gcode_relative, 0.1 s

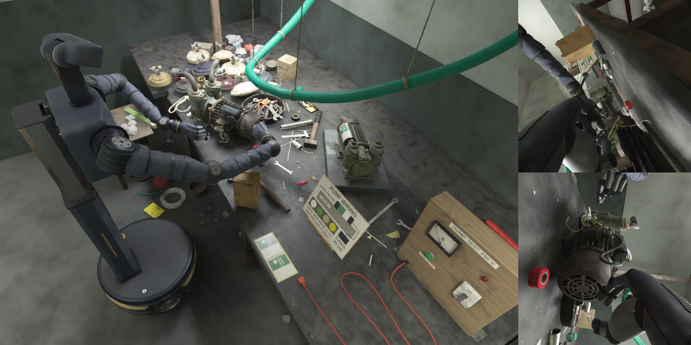R 737 -103 894, 74 50 -46, -43 87 24, 26, tips 15 26 125, 24 67 125, 6 67 126, -10 41 66, -21 39 59. L 527 97 850, 97 -3 -23, 3 100 0, 8, tips 18 -31 106, 18 -64 108, 6 -43 74, -10 -40 66, -22 -39 60. Base. Camera 33 -1117 1932, 37 57 -73, 83 -55 0

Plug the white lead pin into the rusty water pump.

T1 G91 G1 X0.0 Y0.0 Z0.0 A0.0 B0.0 C0.0 S26.1
T2 G91 G1 X-3.6 Y0.8 Z-12.4 A0.2 B3.1 C-2.0 S5.2
T2 M100 (thumb) 0.1 -1.4 0.3
